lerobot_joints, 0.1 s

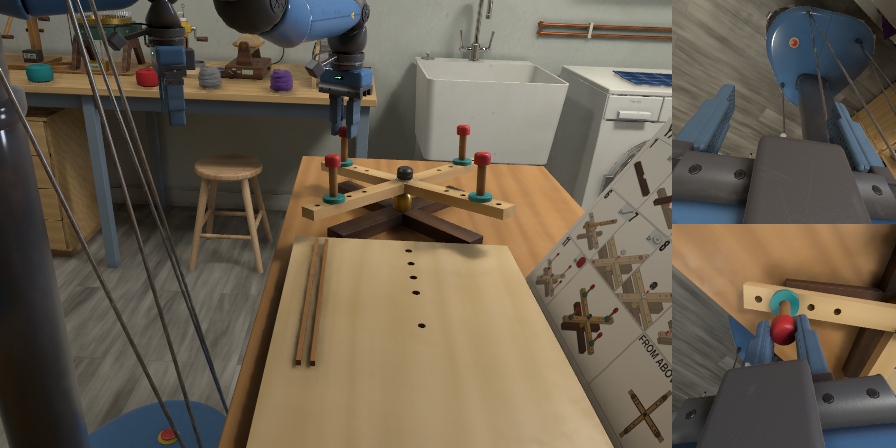R joints -41 31 59 0 -89 6, 487 138 135, 1 1 -100, 58 -82 0, 25. L joints -7 -46 141 0 -96 7, 164 205 176, 0 0 -100, 0 -100 0, 94. Torso joints 841. Base. Camera 33 -872 438, 36 83 -42, 92 -39 3
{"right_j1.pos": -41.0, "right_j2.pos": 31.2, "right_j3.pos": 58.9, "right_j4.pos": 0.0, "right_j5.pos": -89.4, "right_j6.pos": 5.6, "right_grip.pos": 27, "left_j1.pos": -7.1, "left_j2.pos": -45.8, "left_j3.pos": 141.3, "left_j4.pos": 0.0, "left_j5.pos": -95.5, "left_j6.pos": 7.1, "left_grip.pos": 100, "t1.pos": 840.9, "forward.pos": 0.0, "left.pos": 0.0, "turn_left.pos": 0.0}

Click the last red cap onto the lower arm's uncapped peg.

{"right_j1.pos": -40.8, "right_j2.pos": 32.1, "right_j3.pos": 53.5, "right_j4.pos": 0.0, "right_j5.pos": -85.3, "right_j6.pos": 5.5, "right_grip.pos": 0, "left_j1.pos": -6.5, "left_j2.pos": -45.0, "left_j3.pos": 141.1, "left_j4.pos": 0.0, "left_j5.pos": -96.3, "left_j6.pos": 6.6, "left_grip.pos": 100, "t1.pos": 840.0, "forward.pos": 0.0, "left.pos": 0.0, "turn_left.pos": 0.0}
